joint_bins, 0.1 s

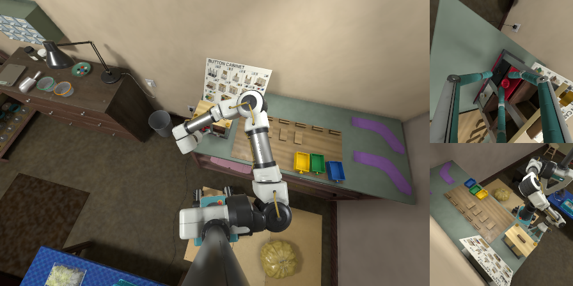R joints 111 1 -119 104 -113 82 -49, 545 29 81, 59 -25 -77, 71 -30 64, 40, tips 0 -31 200, 21 12 200, -20 12 199. Torso joints 329. Base. Camera 98 -6 1030, 35 -3 -94, -9 -100 0

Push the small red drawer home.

128 129 128 128 128 127 127 59 128 128 128 128 128 128 128 128 128 128 128 128 128
